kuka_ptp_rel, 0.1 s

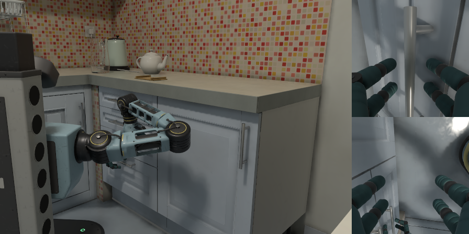R joints 124 83 -97 136 -78 106 94, 337 -306 345, 12 -11 -99, -74 66 -16, 63, tips 19 -40 131, 19 40 131, -19 40 131, -19 -40 131. L joints 87 -4 -110 60 -117 29 45, 618 -162 171, 55 -49 -67, 50 -45 74, 37, tips 19 28 131, 19 -26 131, -19 -26 131, -19 27 132. Torso joints 141. Base. Camera -917 -548 784, 97 5 -22, 5 -100 1

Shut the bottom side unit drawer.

R: GRIP(63.3)
L: GRIP(35.4)
